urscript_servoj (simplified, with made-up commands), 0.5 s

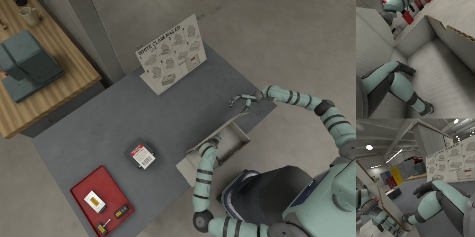R joints 50 53 -34 95 128 -36 26, 573 -91 947, -19 93 -32, 96 24 13, 53, tips 12 7 104, 18 73 106, 4 73 105. L joints 58 47 -44 99 99 -73 -3, 523 91 813, 1 -2 -100, -29 96 -3, 81, tips 13 9 102, 18 -89 104, 3 -90 105. Torso joints 175. Base. Camera 462 416 1887, 27 -24 -93, -65 -76 0
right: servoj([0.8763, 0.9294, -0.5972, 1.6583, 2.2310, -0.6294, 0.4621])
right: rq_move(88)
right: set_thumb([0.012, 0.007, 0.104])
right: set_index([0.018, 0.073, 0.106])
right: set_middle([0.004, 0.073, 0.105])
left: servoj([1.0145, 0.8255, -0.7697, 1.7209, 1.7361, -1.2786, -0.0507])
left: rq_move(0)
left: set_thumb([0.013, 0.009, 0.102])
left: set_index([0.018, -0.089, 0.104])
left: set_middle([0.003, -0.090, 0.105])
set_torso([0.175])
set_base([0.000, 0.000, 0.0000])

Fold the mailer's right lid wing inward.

right: servoj([0.9563, 0.9432, -0.7595, 1.7709, 2.0352, -0.4282, 0.6093])
right: rq_move(92)
right: set_thumb([0.013, 0.008, 0.104])
right: set_index([0.017, 0.072, 0.105])
right: set_middle([0.004, 0.070, 0.105])
left: servoj([1.0091, 0.8128, -0.7817, 1.6950, 1.7382, -1.2848, -0.0758])
left: rq_move(34)
left: set_thumb([0.007, 0.005, 0.102])
left: set_middle([0.005, -0.082, 0.107])
set_torso([0.174])
set_base([0.000, 0.000, 0.0001])
